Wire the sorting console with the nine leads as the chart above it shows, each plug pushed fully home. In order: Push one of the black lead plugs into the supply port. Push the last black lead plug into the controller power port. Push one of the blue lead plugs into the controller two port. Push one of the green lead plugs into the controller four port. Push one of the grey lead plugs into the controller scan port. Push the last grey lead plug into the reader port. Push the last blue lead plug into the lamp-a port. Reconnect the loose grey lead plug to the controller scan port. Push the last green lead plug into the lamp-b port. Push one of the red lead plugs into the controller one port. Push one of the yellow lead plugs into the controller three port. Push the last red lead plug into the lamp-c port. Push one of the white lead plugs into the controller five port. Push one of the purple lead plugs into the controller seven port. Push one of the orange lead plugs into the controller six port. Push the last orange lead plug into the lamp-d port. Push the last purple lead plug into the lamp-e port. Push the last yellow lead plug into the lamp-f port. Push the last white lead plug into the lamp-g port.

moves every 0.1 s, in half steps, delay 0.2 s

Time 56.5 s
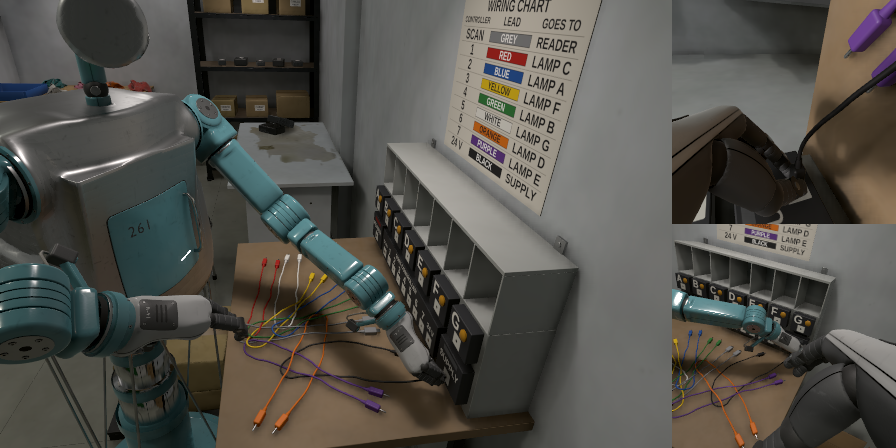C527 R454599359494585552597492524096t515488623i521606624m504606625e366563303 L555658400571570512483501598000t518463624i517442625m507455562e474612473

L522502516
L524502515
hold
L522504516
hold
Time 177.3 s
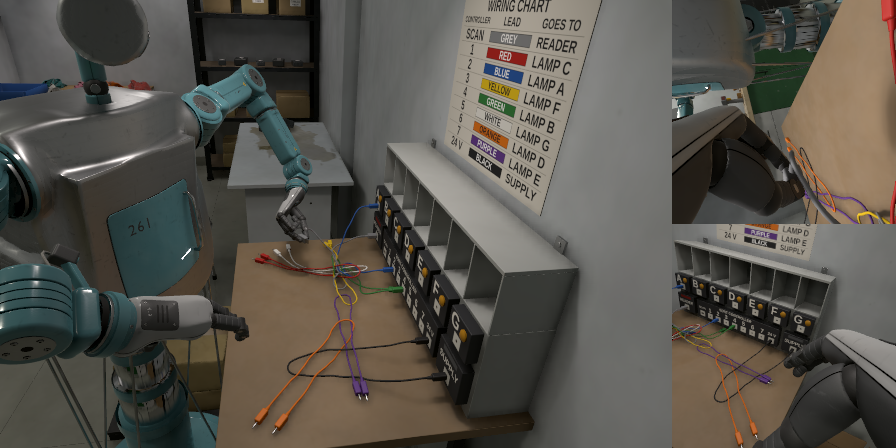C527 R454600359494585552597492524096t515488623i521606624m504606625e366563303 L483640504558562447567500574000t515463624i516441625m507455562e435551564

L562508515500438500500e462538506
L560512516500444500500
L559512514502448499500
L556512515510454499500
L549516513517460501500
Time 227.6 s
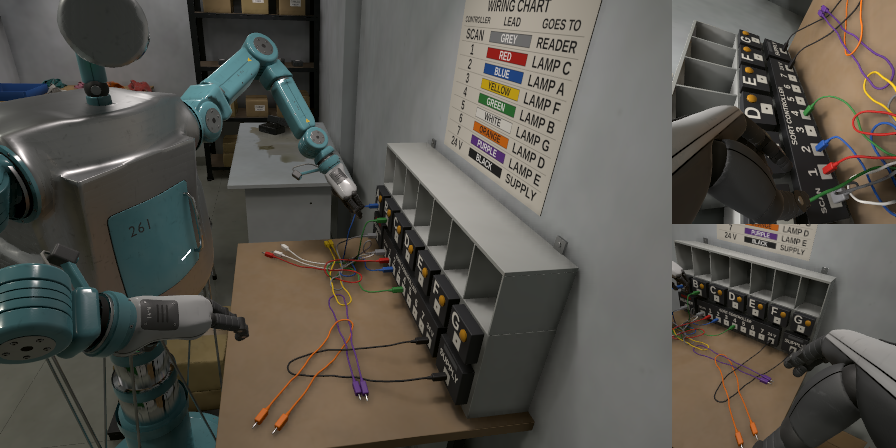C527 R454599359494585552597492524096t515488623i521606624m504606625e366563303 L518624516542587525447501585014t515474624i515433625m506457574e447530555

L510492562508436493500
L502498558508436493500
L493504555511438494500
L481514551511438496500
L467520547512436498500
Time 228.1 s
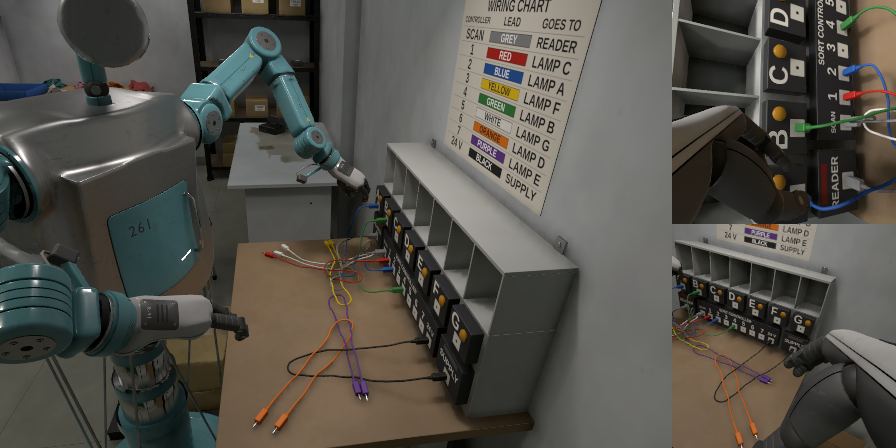C527 R454599359494585552597492524096t515488623i521606624m504606625e366563303 L520622534525582551410501543014t515474624i515433625m506457574e450526552

L448530540510436499500
L433540533510438499500
L428560524511446501500
L434582516509458501500
L456600508506474500500
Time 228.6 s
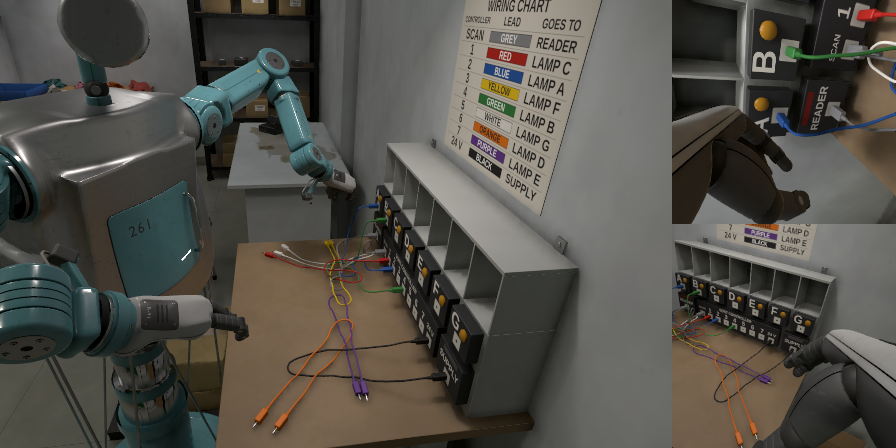C527 R454599359494585552597492524096t515488623i521606624m504606625e366563303 L508628544496577564400501493014t515474624i515433625m506457574e455539555

L484606501
L497596499
L502582499
L502560499
L502542499
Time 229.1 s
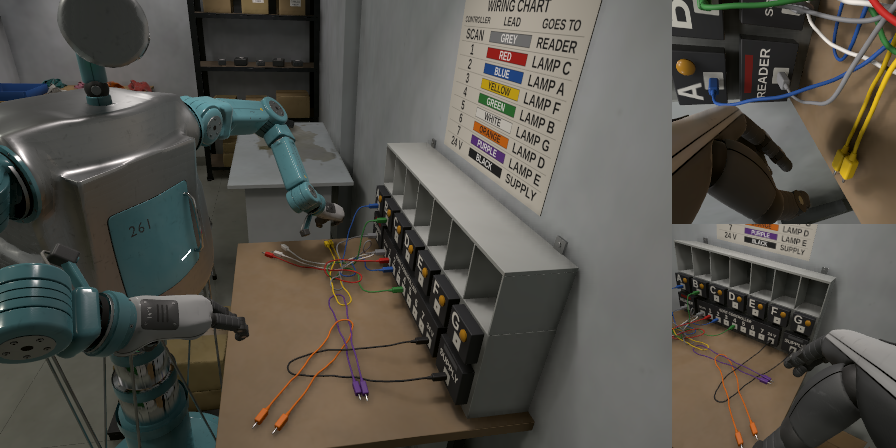C527 R454599359494585552597492524096t515488623i521606624m504606625e366563303 L498654546482574565404501472014t515474624i515433625m506457574e452572558

L500522500
L500508500
hold
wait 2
Le506494500
Le515486499
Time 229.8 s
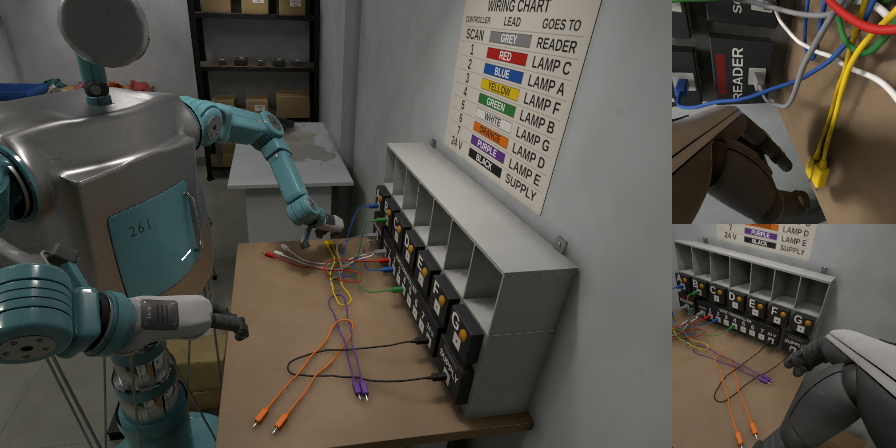C527 R454599359494585552597492524096t515488623i521606624m504606625e366563303 L498662546482574565404502472014t515474624i515433625m506457574e449582557

Le518482498
hold
Le514488497
hold
Le513490496
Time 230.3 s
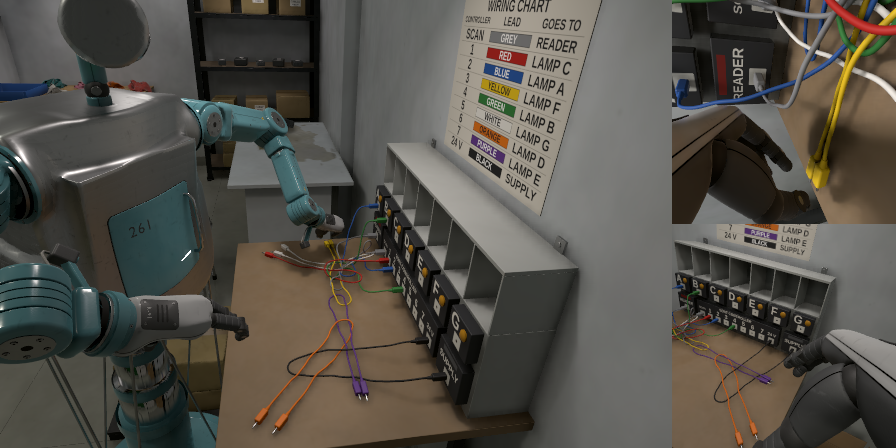C527 R454599359494585552597492524096t515488623i521606624m504606625e366563303 L498661546483574565404502472014t515474624i515433625m506457574e452579556

hold
hold
hold
hold
L489510499489500499500
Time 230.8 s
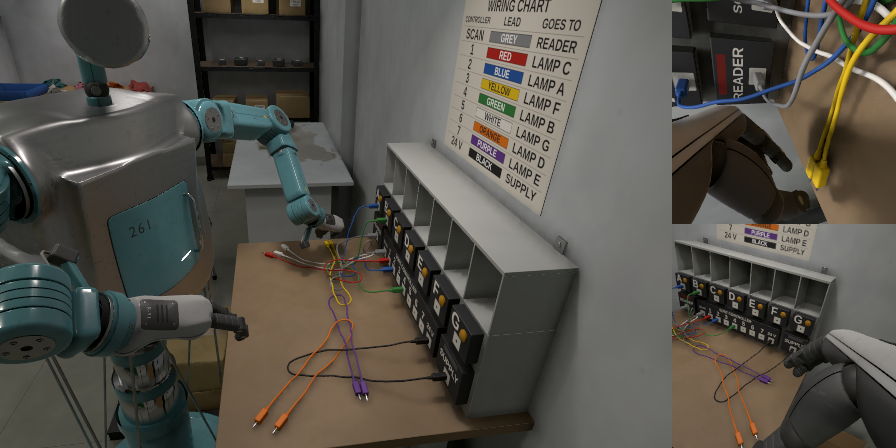C527 R454599359494585552597492524096t515488623i521606624m504606625e366563303 L498661546483574565404502472014t515474624i515433625m506457574e455577556

L481518500483500499500
L485524501487500500500
L492524501494500500500
L491516497
L486504496
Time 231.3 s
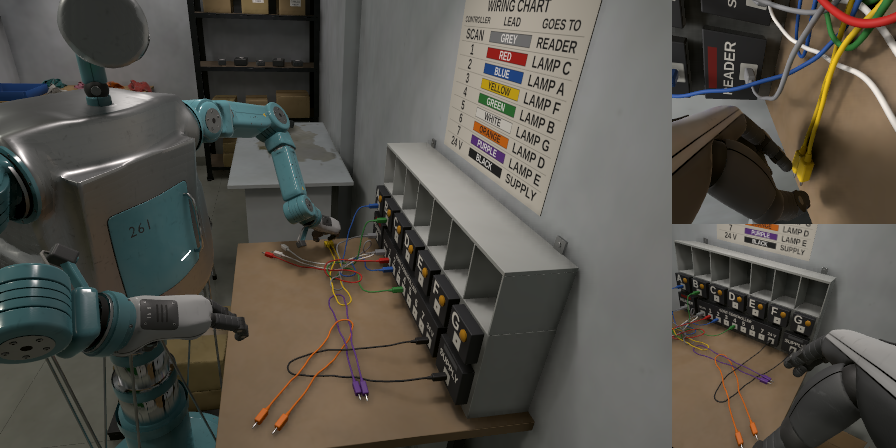C527 R454599359494585552597492524096t515488623i521606624m504606625e366563303 L495666546483579558404500472014t515474624i515433625m506457574e454575557

L479504494
L480502496
L482500496
L484500495
L495492497
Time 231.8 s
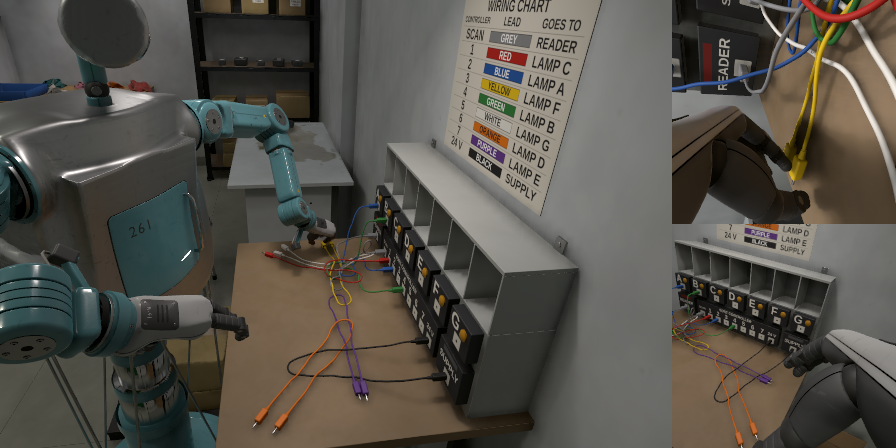C527 R454599359494585552597492524096t515488623i521606624m504606625e366564303 L491667545483580558404500472015t515474624i515432625m506457574e453576557

L507486502
L516488505
L518496504
hold
hold
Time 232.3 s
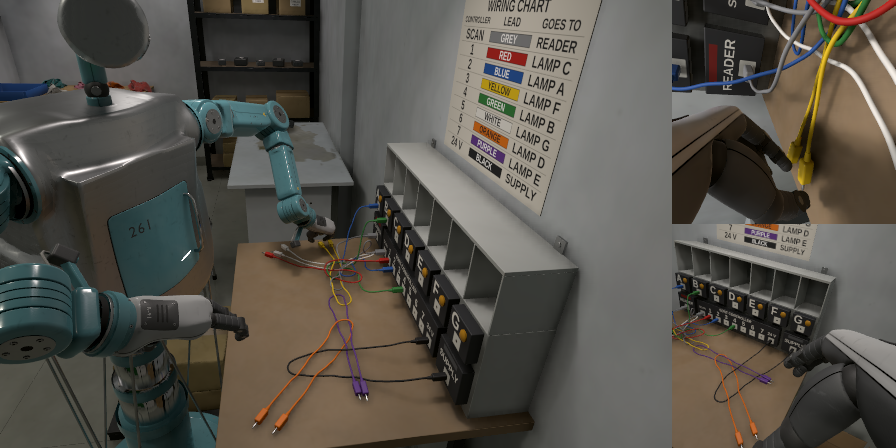C527 R454599359494585552597492524096t515488623i521606624m504606625e366564303 L492665545483580558404500472014t515474624i515433625m506457574e453574557

hold
hold
L503512501497490499500
L503524503497482499500
L503524503497482499500
L503518501499486498500
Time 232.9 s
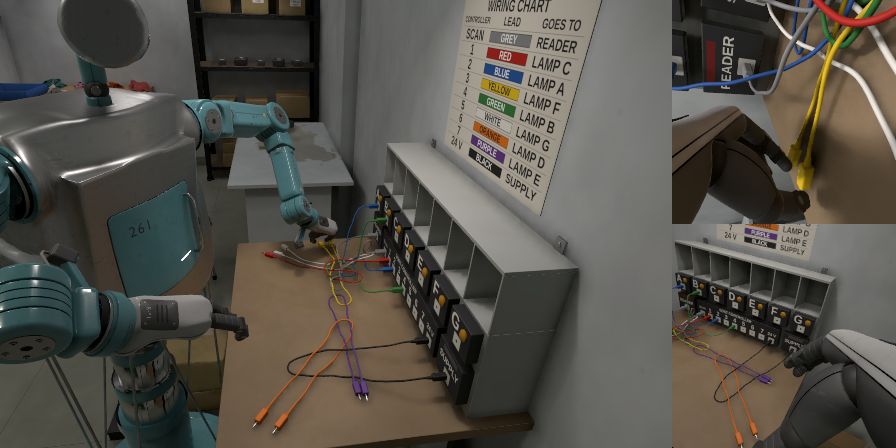C527 R454599359494585552597492524096t515488623i521606624m504606625e366563303 L493666545481580556405500468014t515474624i515433625m506457574e453575557

L502510499500490500500
hold
hold
hold
Li500499500
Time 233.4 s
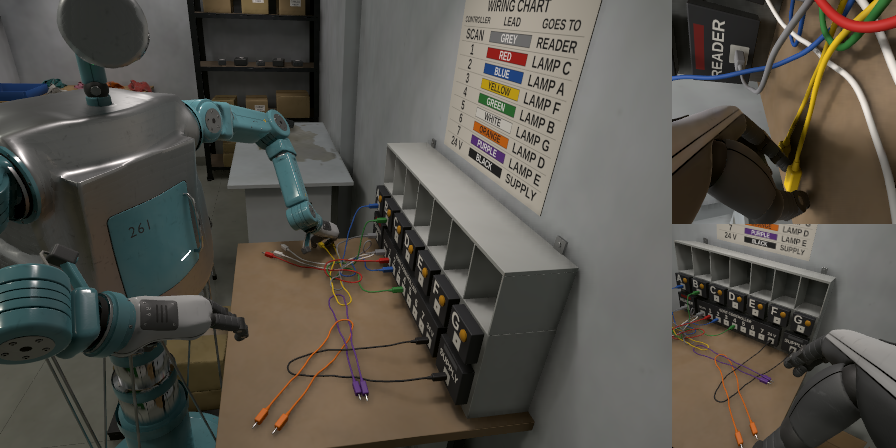C527 R454599359494585552597492524096t515488623i521606624m504606625e366563303 L493669545476581554409500459014t515474624i515433625m506457574e454580555

hold
Lt500496500i500504500
L501500502t500495500
Li500505500
Lt501495500i501505500
Lt500496500i500505500
Lt500496500i501506500
Lt500496500i501506500
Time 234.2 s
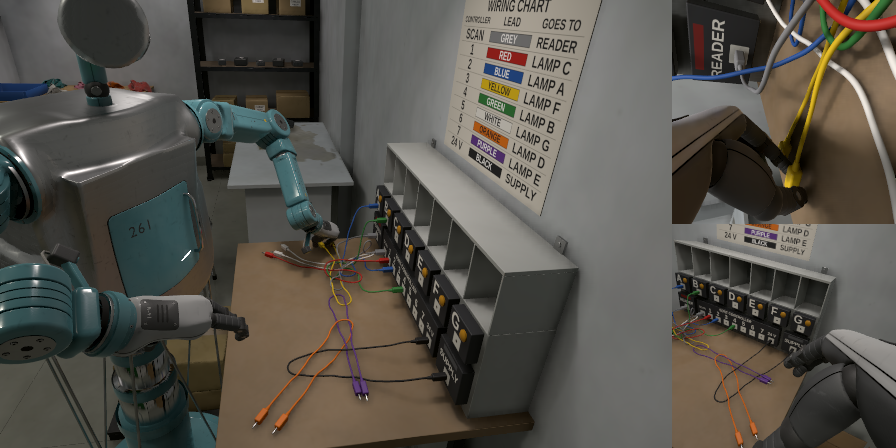C527 R454599359494585552597492524096t515488623i521606624m504606625e366564303 L494669546476581554409500459007t515469624i515437626m506457574e454580555

Lt500495500
Lt500496499i501506498
Lt501492497i502511496m500500497
Lt501487495i502515494
Lt501491497i502509497m500500497
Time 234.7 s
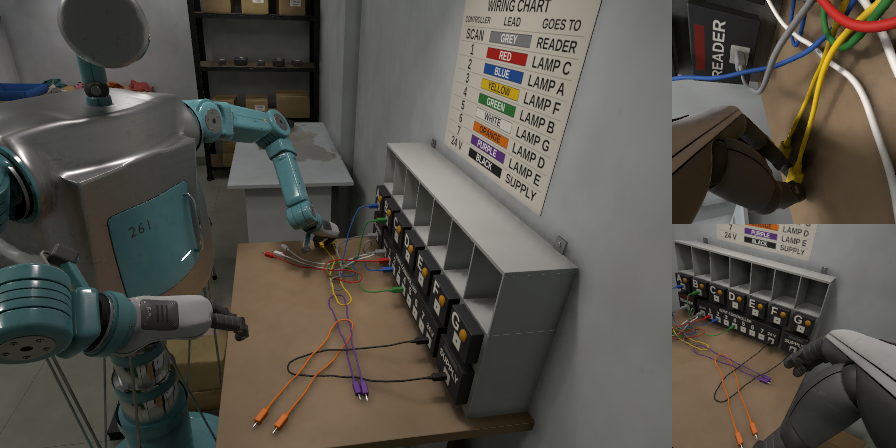C527 R454599359494585552597492524096t515488623i521606624m504606625e366564303 L494669546476581554409500459002t515465625i516441626m506457574e454580555

L500500500t501493498i501507498m500500497
L498482501m500500497
L500456500m500500497
L501424502m500500497
L503398501m500500497
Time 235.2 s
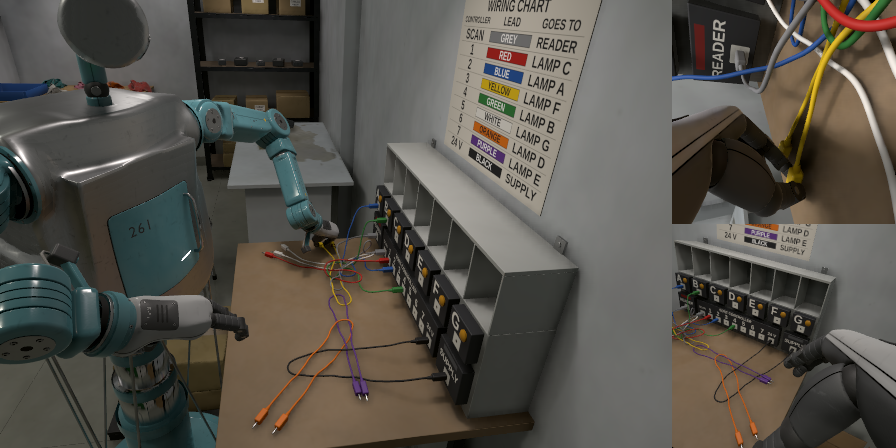C527 R454599359494585552597492524096t515488623i521606624m504606625e366564303 L493668546476581554409500459001t515465624i516442626m506456570e454579556

L503384501500502500500t501492497i502508497m500500497
L506378500500504500500t501490497i502510496m500500497
L535390497503520501500t501488496i502512496m500500497
L569408492504538501500t501487495i501513495m500499498
L589430481504554501500t502485495i502514495
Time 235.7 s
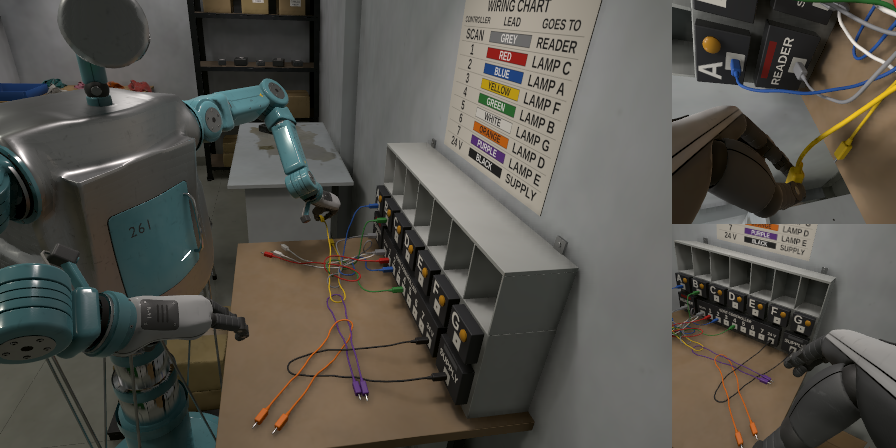C527 R454599359494585552597492524096t515488623i521606624m504606625e366564303 L494642546477581554408500461001t515465624i516442625m507456565e452557559

L588446473504562501500t502484495i503516494m500499499
L575460460504564501500
L563468449504564499500
L551480439503566497500t502484494
L539490434503566497500
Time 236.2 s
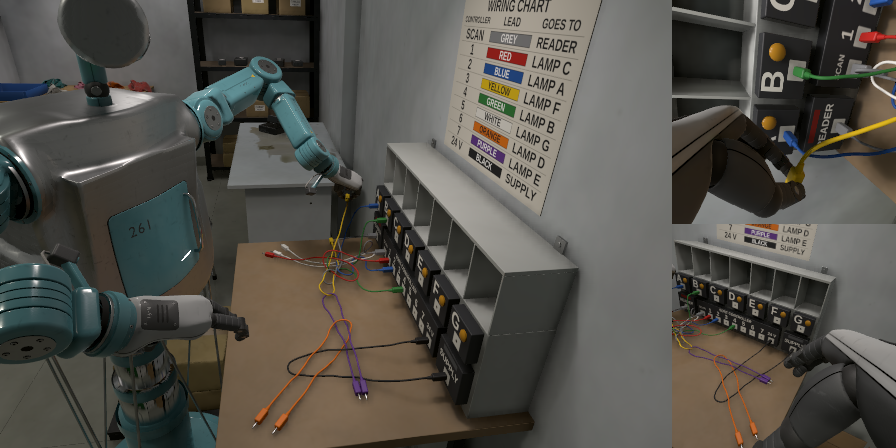C527 R454599359494585552597492524096t515488623i521606624m504606625e366564303 L515624540504578562400500507001t515465624i517442625m507455563e449544559

L528500427503566497500
L521508423503566497500
L515520419503566497500
L512528416501566497500
L510536415501566496500
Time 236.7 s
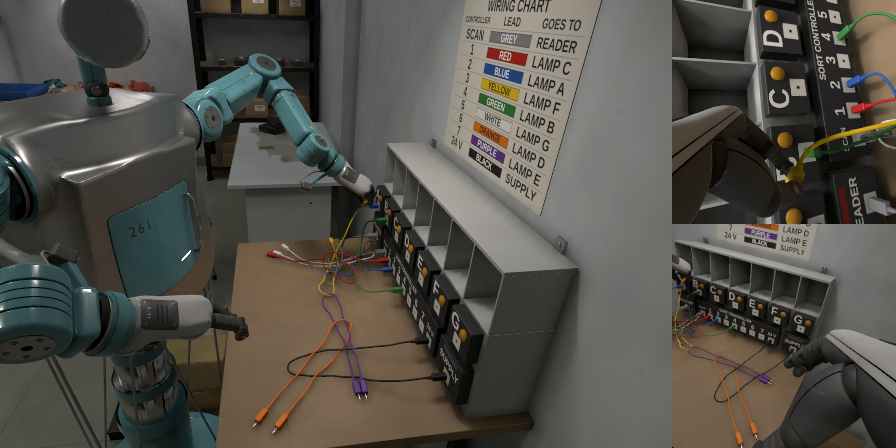C527 R454599359494585552597492524096t515488623i521606624m504606625e366564303 L526621524537576554417500556001t515464624i517442626m507455563e449543559

L508544415501564496500
L506548424501558496500
L504548435499550498500
L503546446499544498500
L503534459499534498500
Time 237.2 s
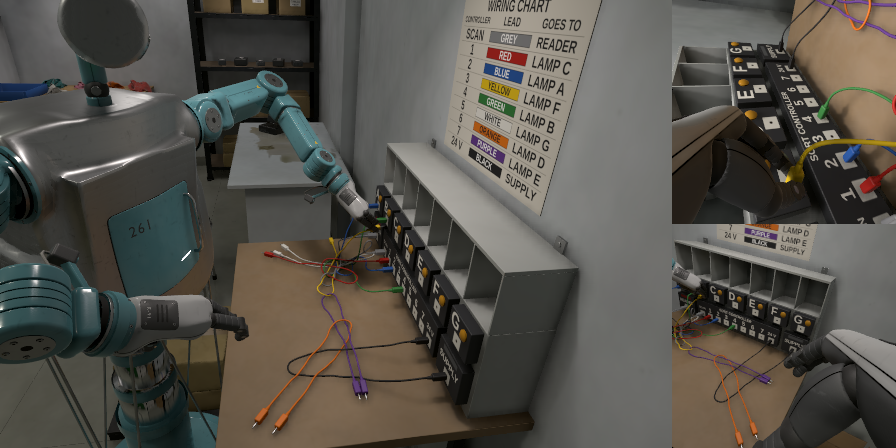C527 R454599359494585552597492524096t515488623i521606624m504606625e366564303 L530631499565573523467500594001t515464624i517442626m507455563e453556559

L503524472499524496500
L501518478501518497500t503487496i502514495
L500518481501516497500t503492498i501509497
L501518483500514500500t502494498i500507497
L501520483500514500500
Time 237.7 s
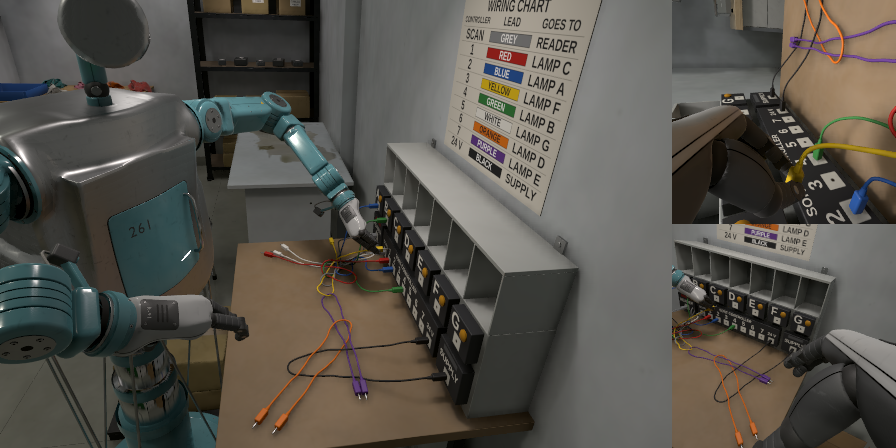C527 R454599359494585552597492524096t515488623i521606624m504606625e366564303 L531639489570572504493501600001t515464624i517442626m507455563e455569557

L500518481499516498500i500507498
L502518480499516498500
L503518484502514499500
L503520484502516499500
L501520483500516500500e508520491
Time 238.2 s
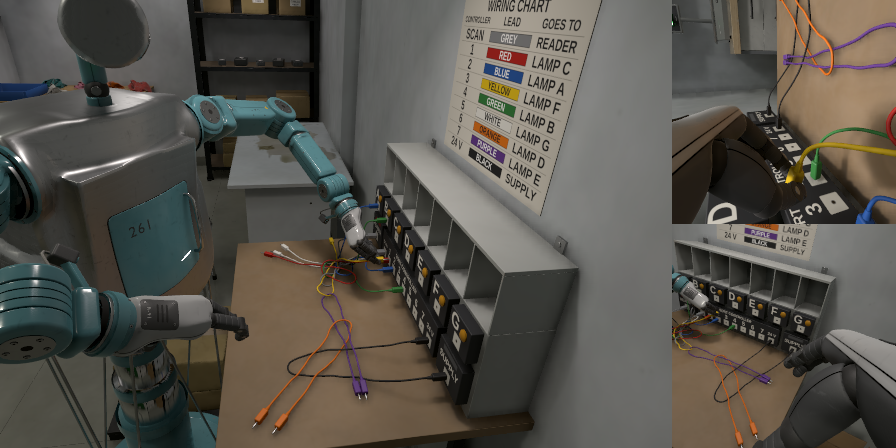C527 R454599359494585552597492524096t515488623i521606624m504606625e366564303 L531644483570571494508501600002t516466624i516442626m507455563e459571554

L501520483497516499500e507526489
L503518482499516498500
L500520481499516498500
L501522478499516498500
L501528477499520498500
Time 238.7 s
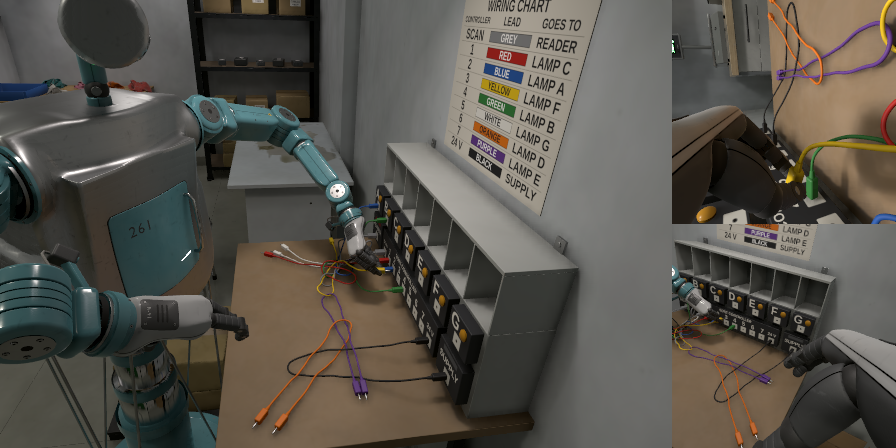C527 R454599359494585552597492524096t515488623i521606624m504606625e366564303 L532649479569570485521500598002t516466624i516442626m507455563e462577552

L503524482500512500500
L506516498501492502500t501492498i501508497
L505508509501478502500t501493498i501507497
L504504511501478502500
L504504511501480504500i501507498
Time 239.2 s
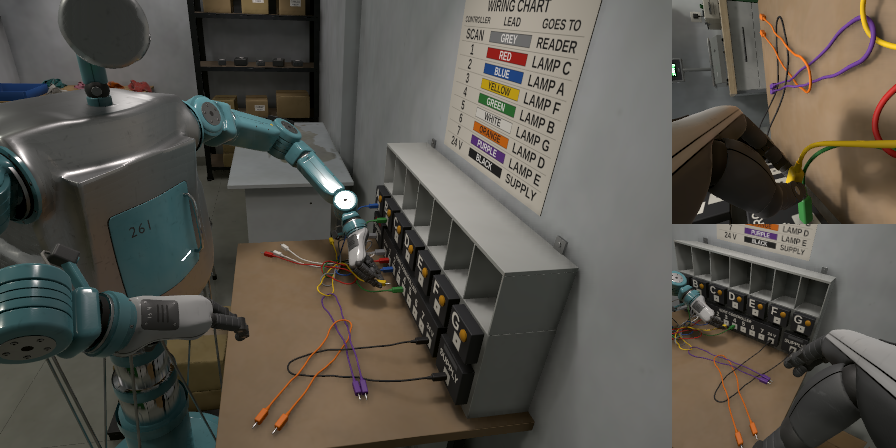C527 R454599359494585552597492524096t515488623i521606624m504606625e366564303 L532655474568570477532500595002t516465624i516442626m507455563e463584548

L505504509499482504500
L504502505499484503500
L502502506501484502500
L504502511501480502500t501492498
L509506520501470504500
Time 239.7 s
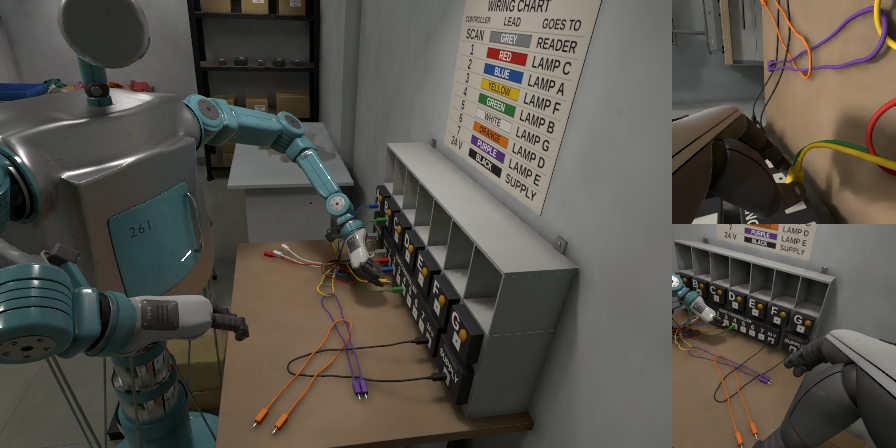C527 R454599359494585552597492524096t515488623i521606624m504606625e366564303 L534656477569572491512501599002t516466624i516442625m507455563e466579548

L507510521502468506500
L506508519502474506500t501491497i502509497
L502506512501482504500t500493498i501508498
Li501507498
hold
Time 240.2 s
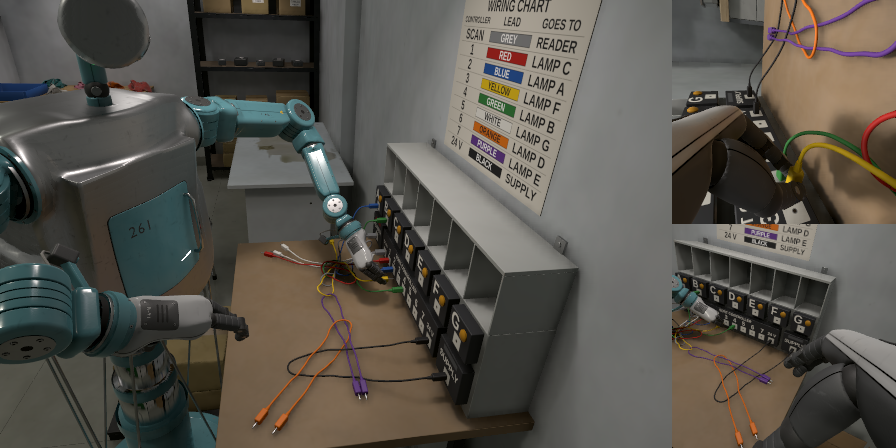C527 R454599359494585552597492524096t515488623i521606624m504606625e366564303 L535658481567574507489501599002t516465624i516442626m507455563e473570545

Lt501493498i501508497
hold
hold
hold
L511502503499502504500
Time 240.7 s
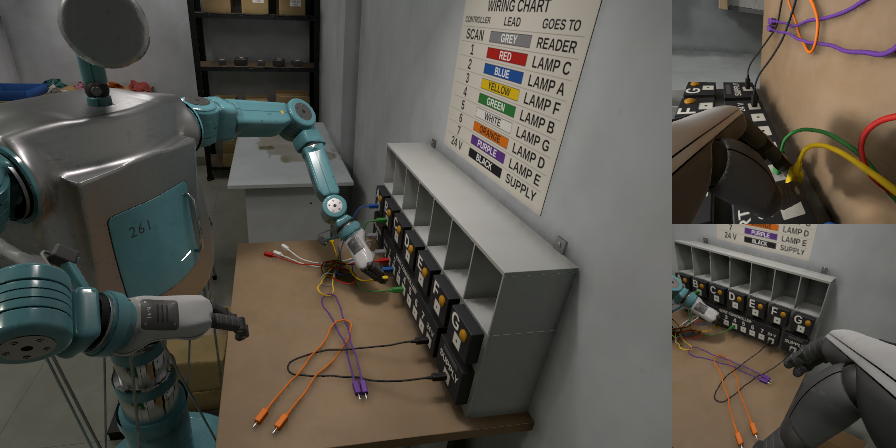C527 R454599359494585552597492524096t515488623i521606624m504606625e366564303 L535658482566574510485500599002t516465624i516442625m507455563e473570544

L520504504499502509500
L522504503
L515502501
L511500501
L509498501
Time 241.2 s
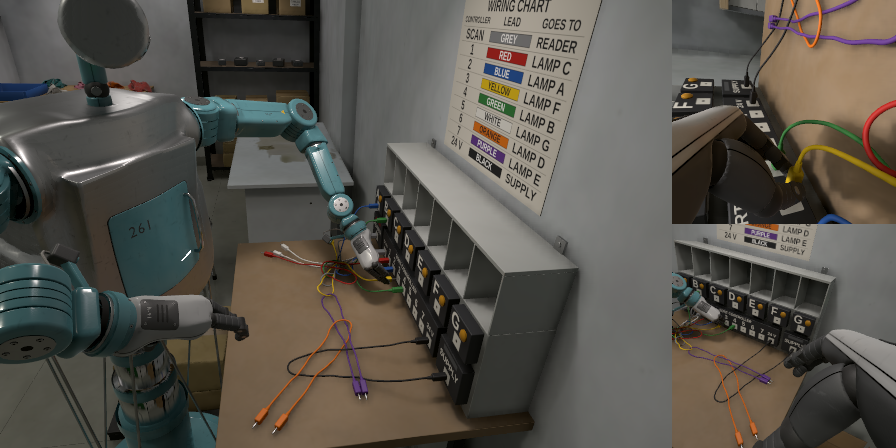C527 R454599359494585552597492524096t515488623i521606624m504606625e366564303 L538659483563577508486500599002t516465624i516442625m507455563e474570543

hold
L504500501
Lt500491497i501509497
Lt500489497i502510497
Lt500488496i502512496
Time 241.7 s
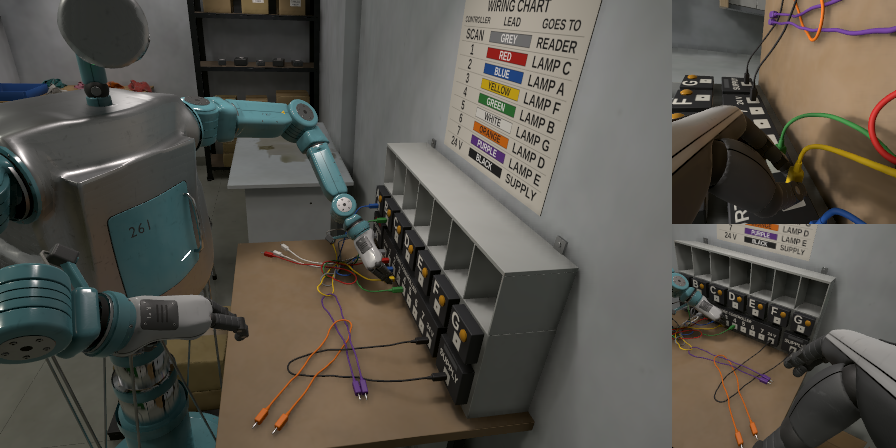C527 R454599359494585552597492524096t515488623i521606624m504606625e366564303 L540658483563577508486500599002t516465624i516442625m507455563e475570543

Lt500486495i502514495
Lt501485495i503515494
Lt501484495i503516494
hold
hold
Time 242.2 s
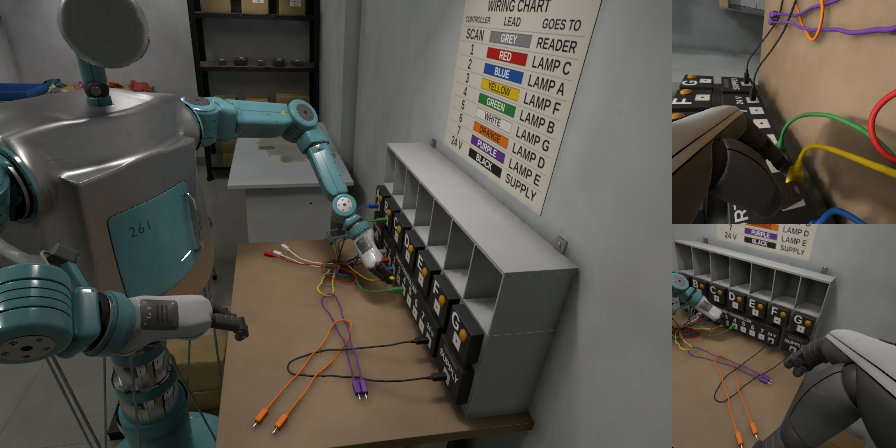C527 R454599359494585552597492524096t515488623i521606624m504606625e366564303 L540659483563577508486500599001t516465624i516442625m507455563e475570543

L504498499
L508498499501500502500t502475490i504525489m500500501
L513498502t503468484i506532483
L516498505t503467483i506532482
L521498508t503466483i507533482
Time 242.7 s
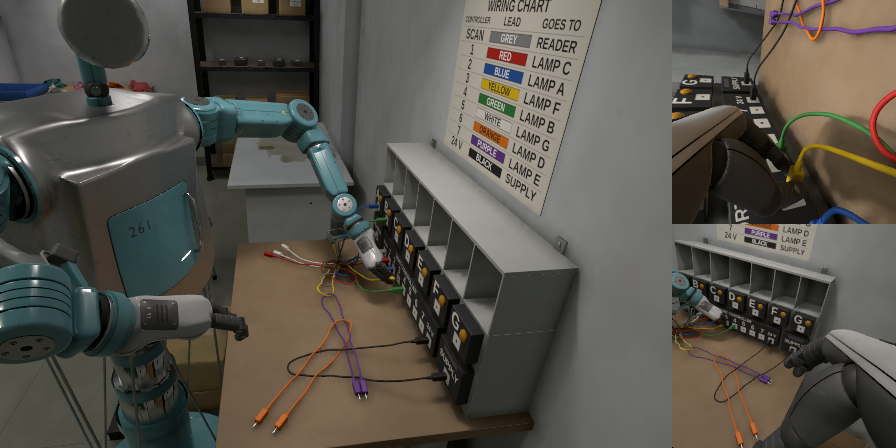C527 R454599359494585552597492524096t515488623i521606624m504606625e366564303 L540658483563578509486500599001t516465624i516443625m507455563e475570542

L524498509m500500499
L526498508
L528498508
hold
hold
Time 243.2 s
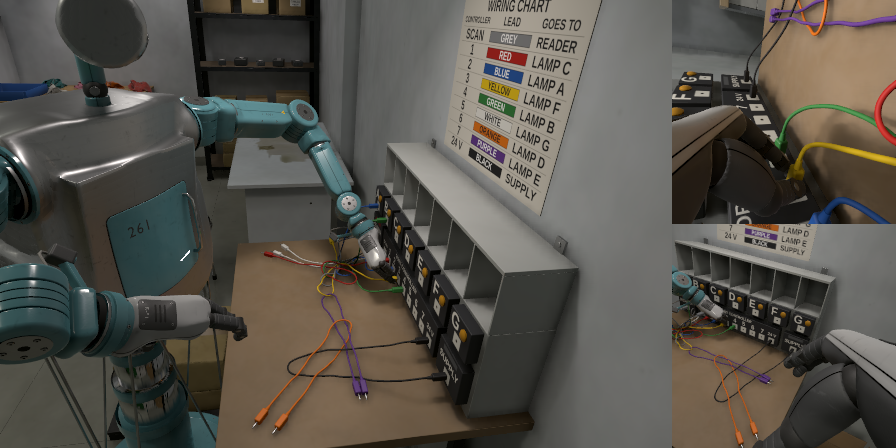C527 R454599359494585552597492524096t515488623i521606624m504606625e366564303 L543658484562578508487500599000t517463624i516442625m507455563e476570542

hold
L509500503t502475489i505527487
L503500501t500491497i501510497
L500500500t500501500i500499500
L500498500t500501500i500499500
L487484500496502499500t500501500i500498500
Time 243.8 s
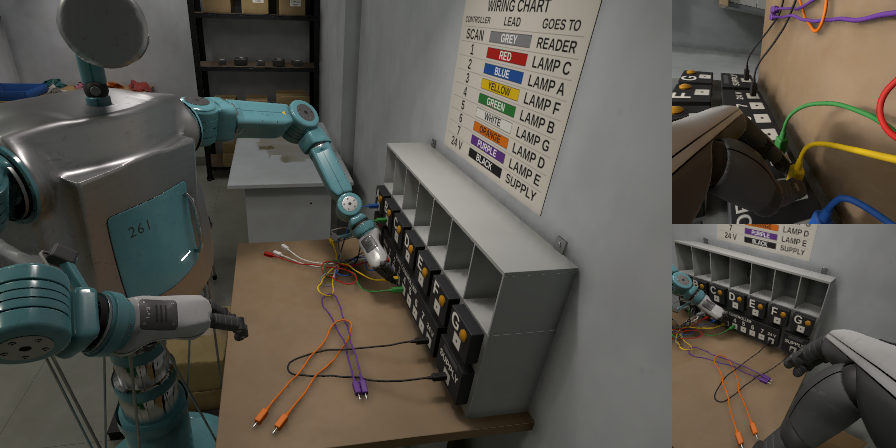C527 R454599359494585552597492524096t515488623i521606624m504606625e366564303 L543658483562578508487500599000t517464624i516442626m507455562e476570542

L470466497490504501500t500501500i500498500
L452442495484506501500t500505500i500495500m500500502
L443422494480508498500t499507500i499493500
L437414494480508496500m500501507
L436416492482508496500m500501504
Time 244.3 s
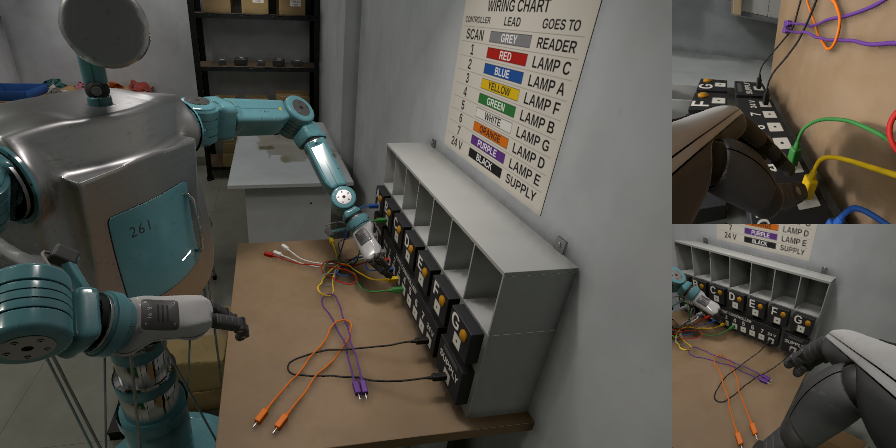C527 R454599359494585552597492524096t515488623i521606624m504606625e366564303 L539653483562578504488505599004t517466624i516439626m507455563e470568547

L442426492485508494500t499502500m500501507
L451440493489508493500m499500505
L463456496492506494500m499500505
L475470496494504494500
L489484497m500500502
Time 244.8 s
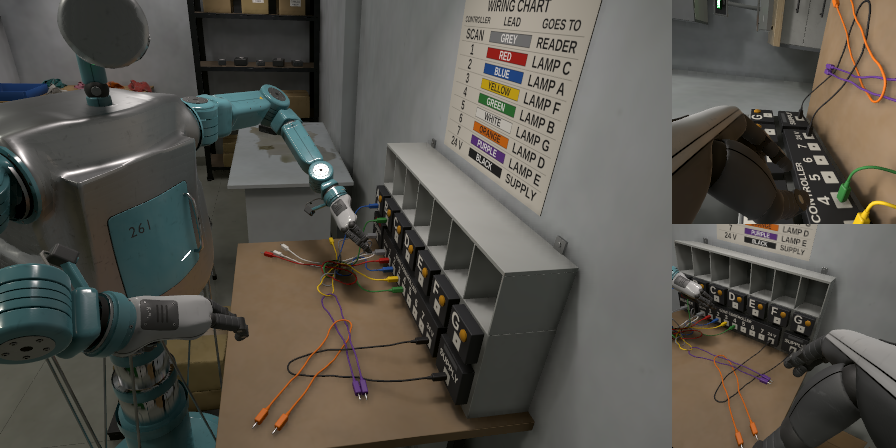C527 R454599359494585552597492524096t515488623i521606624m504606625e366564303 L523633481565575487496520598014t516473624i515433626m507457570e453563559

hold
hold
hold
L497500499
L495500497499500503500
L492502494498502507500
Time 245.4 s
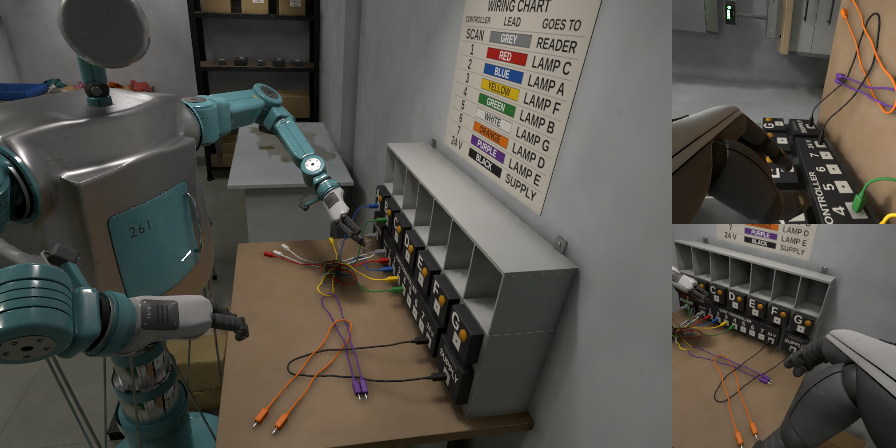C527 R454599359494585552597492524096t515488623i521606624m504606625e366564303 L519628480568572483499524597014t516474624i515432626m506457574e448563561

L487506492497502509500
L481508487494502515500
L472510484492504520500
L465514482492504526500
L460516480491504530500
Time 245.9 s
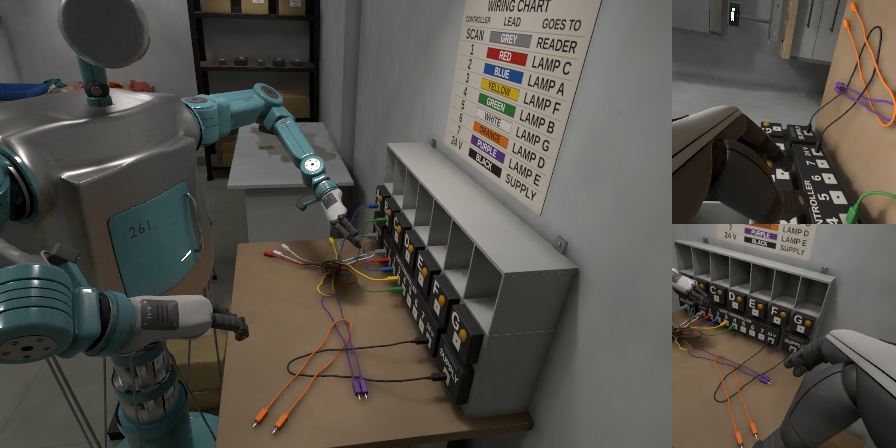C527 R454599359494585552597492524096t515488623i521606624m504606625e366564303 L516629478562576480498526596014t516474624i515432626m506457574e449563560

L453516480492506534500
L447516480494506540500
L439518482496504544500
L434520484497502549500
L429520488499502553500
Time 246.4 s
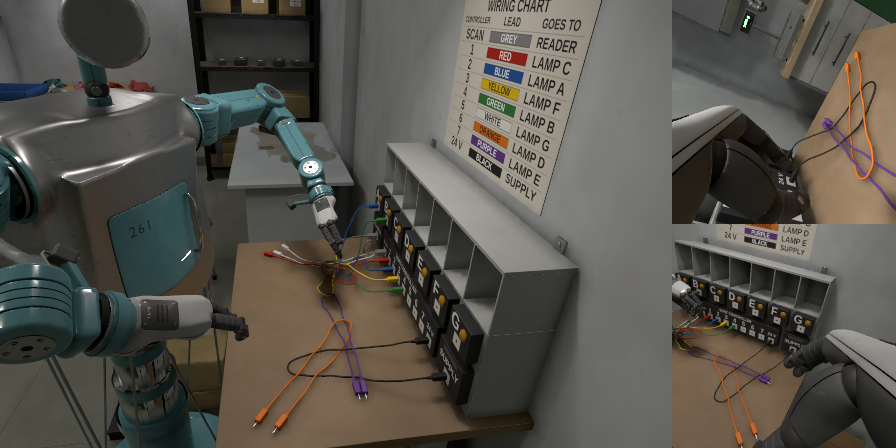C527 R454599359494585552597492524096t515488623i521606624m504606625e366564303 L504633472538588472494532594014t516474624i515432626m506457574e451562560

L423520492504502556500
L421518497509500558500
L420518506515496563500
L420518512521494563500
L420516518527492563500
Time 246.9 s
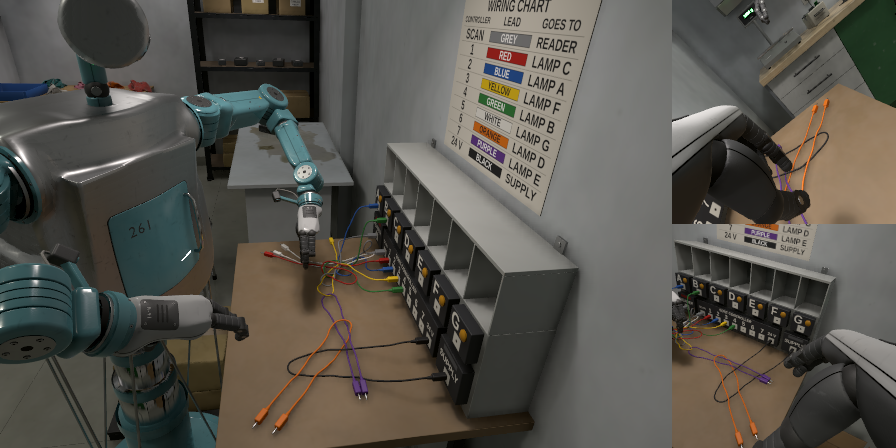C527 R454599359494585552597492524096t515488623i521606624m504606625e366564303 L483639470492596473481525595014t516474624i515432626m506457574e453563559

L423514523535488560500
L428514530541486560500
L432512535546484556500
L437510540553480552500e513502494
L443508544559478546500e515502493
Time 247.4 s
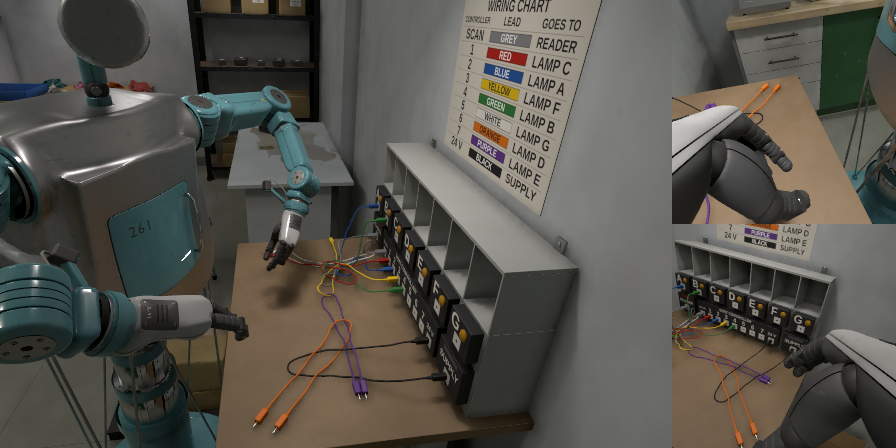C527 R454599359494585552597492524096t515488623i521606624m504606625e366564303 L460642476443582493468485593014t516474624i515432626m506457574e455564558

L451508548564476540500e517500494
L459510549568474532500e516500492
L468508551571472525500
L473508553573472516500
L480508553572470508500
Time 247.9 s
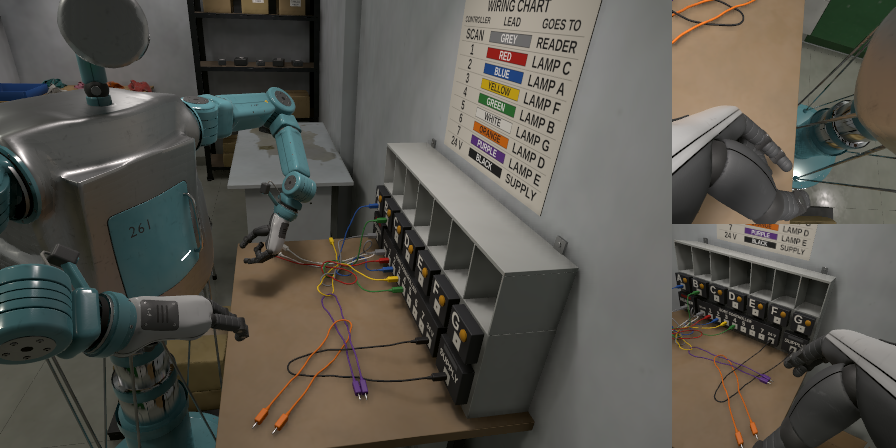C527 R454600359494585552597492524096t515488623i521606624m504606625e366564303 L444644488414550513468429562014t516474624i515432626m506457574e458565556

L486508553572470501500
L494508552572470495500
L501508552570472487500
L506506551568472482500
L510504549564474477500
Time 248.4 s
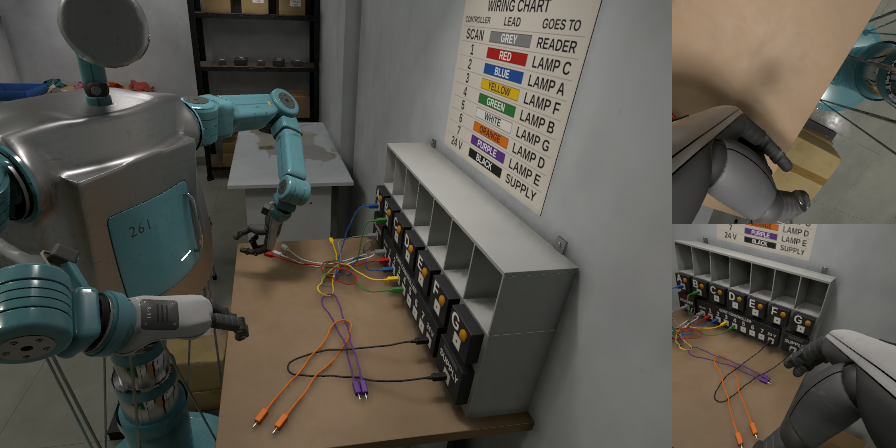C527 R454599359494585552597492524096t515488623i521606624m504606625e366563303 L439645502407534515465406496014t516474624i515432626m506457574e461565554

L515502546560476472500e516500491
L519500544554478467500e514498491
L522498541550480467500
L521496537546480466500
L522496535541482465500
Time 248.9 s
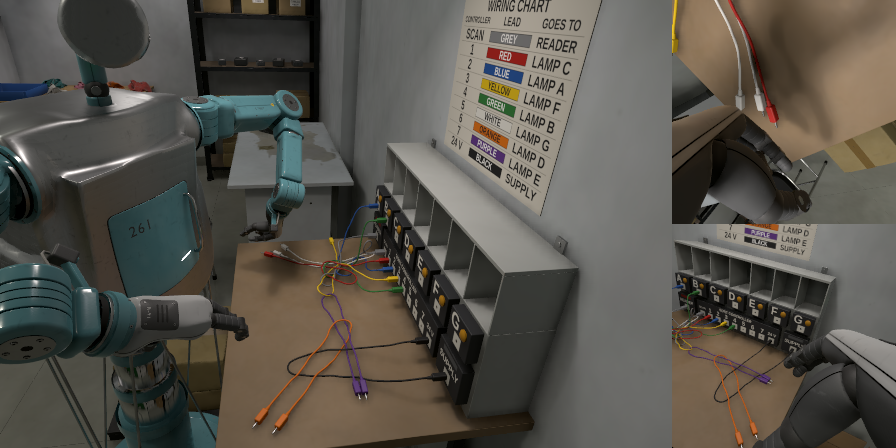C527 R454599359494585552597492524096t515488623i521606624m504606625e366564303 L443647515413546515455434439014t516474624i515432626m506457574e464566553

L523494530535486465500
L523494526532488468500
L522494522526490470500
L519494519523492473500
L516492516518494477500
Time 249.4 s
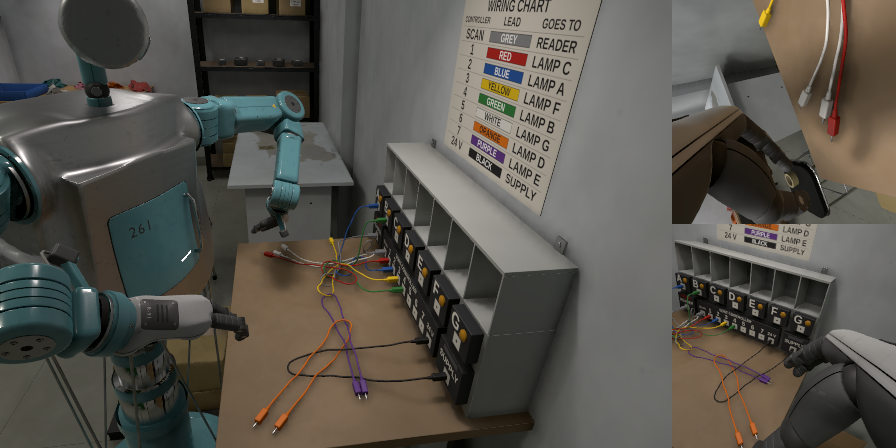C527 R454599359494585552597492524096t515488623i521606624m504606625e366564303 L449646524427564522453475415014t516474624i515432626m506457574e465566551

L513494513515496482500
L509494509510496486500
L506496506508498491500
hold
hold
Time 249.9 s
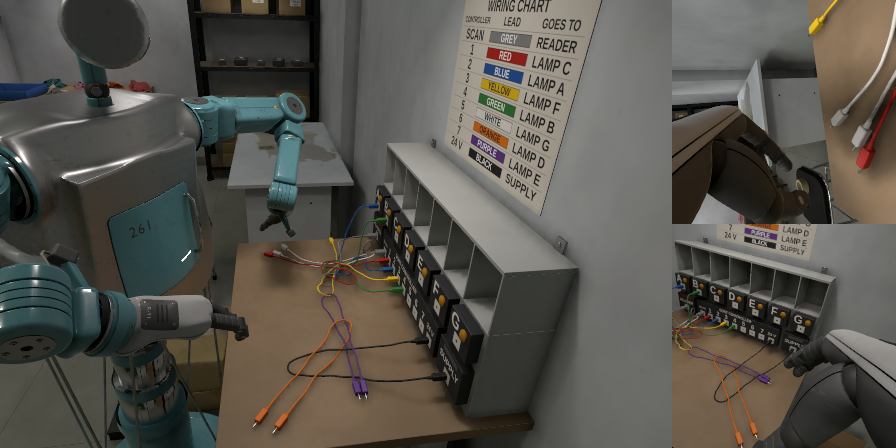C527 R454599359494585552597492524096t515488623i521606624m504606625e366564303 L453645529439574529455498411014t516474624i515432626m506457574e466567551

hold
L522502501
L543506503
L560512503499498498500
L558520502
